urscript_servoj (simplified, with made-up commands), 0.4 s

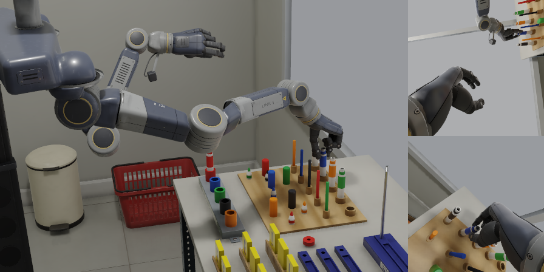R joints 17 75 -63 32 49 -55 18, 758 -227 85, 0 0 -100, 100 -6 0, 7, tips 15 29 125, 16 58 126, 7 43 74, -10 40 66, -22 39 59. L joints -52 46 46 117 -2 -70 -89, 575 90 324, 88 25 -41, -40 85 -34, 33, tips 15 -22 124, 24 -71 125, 6 -71 125, -10 -40 66, -21 -39 59. Torso joints 595. Base. Camera -236 -1629 905, 37 83 -41, 91 -42 -4
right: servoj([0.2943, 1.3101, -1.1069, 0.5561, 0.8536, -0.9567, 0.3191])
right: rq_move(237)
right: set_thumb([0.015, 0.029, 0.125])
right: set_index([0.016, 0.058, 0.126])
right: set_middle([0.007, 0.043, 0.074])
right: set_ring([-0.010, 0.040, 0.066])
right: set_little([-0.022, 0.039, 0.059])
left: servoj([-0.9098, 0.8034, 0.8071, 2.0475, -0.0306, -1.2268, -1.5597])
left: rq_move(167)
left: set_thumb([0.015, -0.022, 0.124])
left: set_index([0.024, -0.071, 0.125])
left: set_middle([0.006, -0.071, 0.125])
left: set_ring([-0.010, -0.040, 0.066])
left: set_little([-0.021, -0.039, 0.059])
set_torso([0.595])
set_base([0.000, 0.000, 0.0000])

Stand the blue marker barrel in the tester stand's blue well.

right: servoj([0.2961, 1.3118, -1.1062, 0.5604, 0.8534, -0.9612, 0.3204])
right: rq_move(255)
right: set_thumb([0.016, 0.042, 0.121])
right: set_index([0.017, 0.046, 0.121])
right: set_middle([0.007, 0.043, 0.069])
right: set_ring([-0.009, 0.040, 0.061])
right: set_little([-0.020, 0.040, 0.056])
left: set_index([0.024, -0.070, 0.125])
left: set_ring([-0.010, -0.040, 0.067])
left: set_little([-0.021, -0.039, 0.060])
set_base([0.000, 0.000, -0.0001])
